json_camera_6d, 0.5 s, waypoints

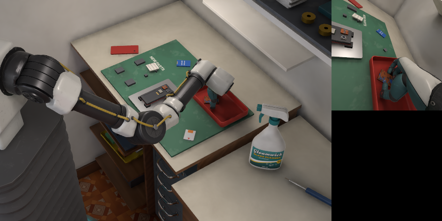R 167 -34 1774, 1 69 73, 6 -73 68, 18, tips 17 24 107, 17 69 108, 6 45 63, -10 43 56, -22 42 51. Base. Camera 2172, -1 -68 -73
{"arm": {"position": [0.167, -0.034, 1.774], "rotation": [-0.998, -0.039, 0.044, 0.058, -0.727, 0.684], "gripper": 0.018, "thumb": [0.017, 0.024, 0.107], "index": [0.017, 0.069, 0.108], "middle": [0.006, 0.045, 0.063], "ring": [-0.010, 0.043, 0.056], "little": [-0.022, 0.042, 0.051]}, "base": [0.000, 0.000, 0.000]}

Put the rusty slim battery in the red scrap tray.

{"arm": {"position": [0.167, -0.034, 1.774], "rotation": [-0.998, -0.040, 0.045, 0.060, -0.726, 0.685], "gripper": 0.024, "thumb": [0.017, 0.020, 0.107], "index": [0.017, 0.073, 0.108], "middle": [0.006, 0.044, 0.067], "ring": [-0.010, 0.042, 0.058], "little": [-0.022, 0.041, 0.052]}, "base": [0.000, 0.000, 0.000]}
